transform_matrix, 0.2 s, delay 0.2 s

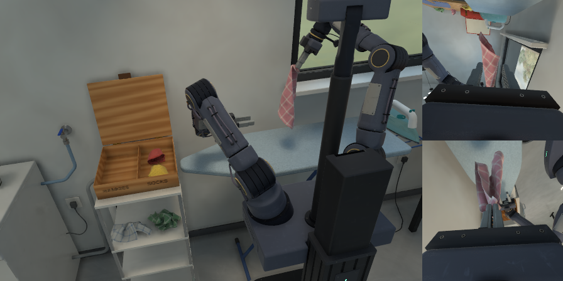R 469 -124 1311, 12 45 -88, -97 26 0, 2. L 470 94 1080, 3 -100 -4, 100 3 0, 40. Base. Camera -699 456 1745, 84 -13 -53, -19 -98 -7
right matrix: -0.229 -0.966 0.119 0.469 -0.853 0.258 0.454 -0.124 -0.469 0.003 -0.883 1.311; gripper: 0.002
left matrix: -0.003 0.999 0.035 0.470 0.037 0.035 -0.999 0.094 -0.999 -0.002 -0.037 1.080; gripper: 0.040
base: 0.000 0.000 0.000

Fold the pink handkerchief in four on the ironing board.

right matrix: -0.168 -0.982 0.089 0.466 -0.877 0.190 0.441 -0.125 -0.450 -0.003 -0.893 1.307; gripper: 0.000
left matrix: -0.003 0.999 0.034 0.471 0.037 0.035 -0.999 0.092 -0.999 -0.002 -0.037 1.079
